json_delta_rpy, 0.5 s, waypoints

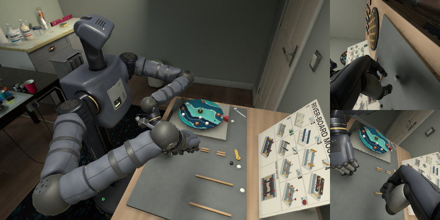R 506 -212 186, 0 0 -100, 34 94 0, 0, tips 21 44 80, 17 48 124, 6 44 75, -10 40 66, -23 39 60. L 421 -111 58, 65 6 -76, -9 100 0, 11, tips 15 -28 124, 15 -66 125, 6 -43 74, -10 -40 66, -21 -39 59. Base. Camera 609 -623 742, -28 72 -64, 95 32 -5

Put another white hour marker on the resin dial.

{"right": {"position": {"x": 0.1, "y": 0.2, "z": 0.0}, "thumb": {"thumb_x": 0.0, "thumb_y": 0.1, "thumb_z": -0.2}, "index": {"index_x": 0.1, "index_y": -0.4, "index_z": -0.1}, "middle": {"middle_x": 0.0, "middle_y": 0.0, "middle_z": -0.1}, "ring": {"ring_x": 0.0, "ring_y": 0.0, "ring_z": -0.1}, "little": {"little_x": 0.0, "little_y": 0.0, "little_z": -0.1}}, "left": {"position": {"x": 1.7, "y": 0.5, "z": -1.4}, "rotation": {"roll": -2.6, "pitch": 21.0, "yaw": 0.0}, "grip": 0.13, "thumb": {"thumb_x": 0.0, "thumb_y": 1.7, "thumb_z": 0.4}, "index": {"index_x": 0.0, "index_y": -0.7, "index_z": 0.9}, "middle": {"middle_x": -0.3, "middle_y": -0.1, "middle_z": -0.2}, "ring": {"ring_x": -0.1, "ring_y": 0.0, "ring_z": -0.2}, "little": {"little_x": 0.2, "little_y": 0.0, "little_z": 0.0}}}
